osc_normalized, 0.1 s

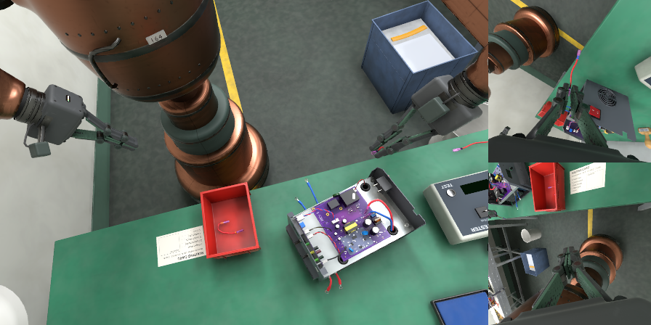R 381 -67 198, 3 47 -88, 21 -86 -46, 0. L 511 484 102, -2 -55 -83, 95 25 -19, 7. Camera 771 214 713, -46 -6 -89, 20 96 -17

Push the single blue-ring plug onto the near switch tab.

[0.000, 0.000, 0.000, 0.000, 0.000, 0.000, 1.00, -0.007, -0.019, 0.019, -0.103, 0.018, 0.065, 0.99]
